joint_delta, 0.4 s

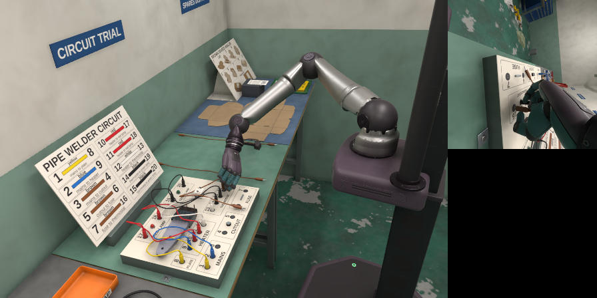R joints 36 77 64 97 -20 39 -134, 506 212 837, 39 43 -81, -73 69 1, 12, tips 17 28 106, 17 66 108, 6 44 76, -10 40 68, -21 39 60. Torso joints 679. Base. Camera -59 1083 1591, 46 -73 -50, -86 -50 -7

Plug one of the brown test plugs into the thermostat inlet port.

R407424445435542584658501t500500500i500500500m500500499r499501499l500500500 B500500500
